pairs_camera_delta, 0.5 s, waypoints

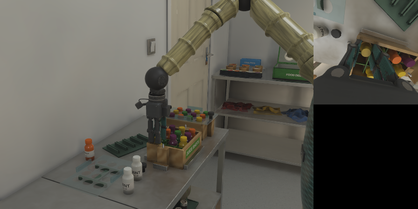R 3 124 1195, 1 95 31, 47 -28 84, 33. Base. Camera 1399, -1 -95 -30

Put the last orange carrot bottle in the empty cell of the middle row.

position x=-30 y=-45 z=-13 rotation rx=-0.7 ry=+0.0 rz=-0.1 grip=+4 | base forward=+0 left=+0 turn_left=+0.0
